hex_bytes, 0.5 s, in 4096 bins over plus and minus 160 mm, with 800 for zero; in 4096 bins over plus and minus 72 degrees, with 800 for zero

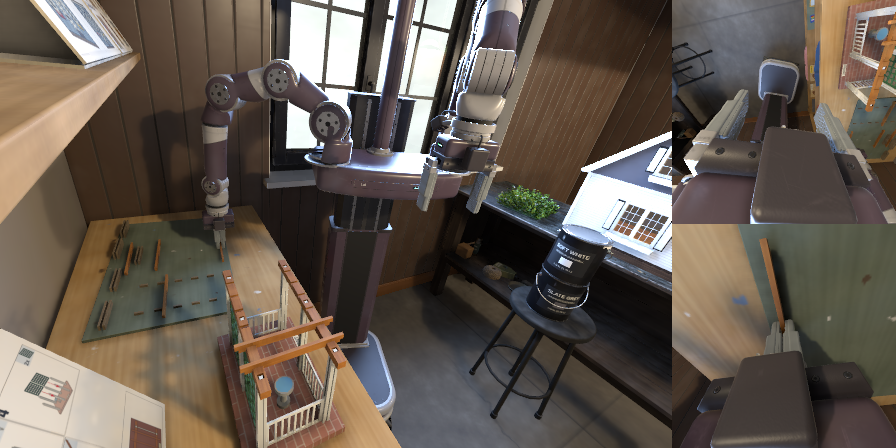R -339 584 893, 0 100 0, -92 0 -40, 5. L 239 204 525, 0 100 0, -99 0 -14, 94. Base. Camera 1448, 5 46 89, 99 -11 0

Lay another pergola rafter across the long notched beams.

8047F65087FB7FC7FFFF9800800800800800800000800800800
